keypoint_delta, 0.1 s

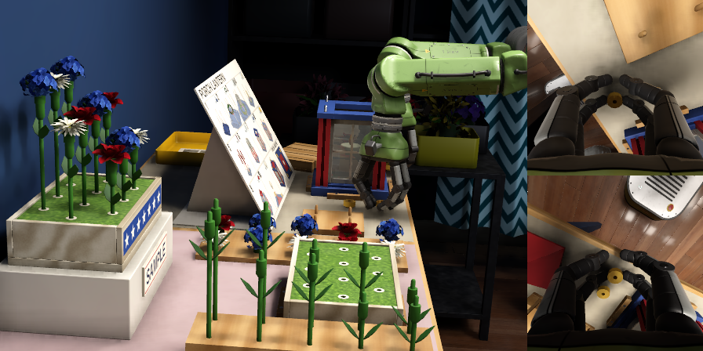R 334 511 2030, 6 100 3, 39 0 -92, 14, tips 18 -16 146, 18 15 145, -18 18 146, -18 -18 146. L 250 512 1696, -4 100 -6, -87 0 50, 8, tips 18 13 145, 18 -12 144, -18 -18 146, -18 18 146. Base. Camera 537, 1 26 96, 100 -3 0

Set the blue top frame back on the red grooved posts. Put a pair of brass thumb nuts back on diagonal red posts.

R500461499505500492497500510t500504499i500495498m500492497r500508497 L500462500504501497496501502t500499500i500501500m500509497r500491497 B500500500
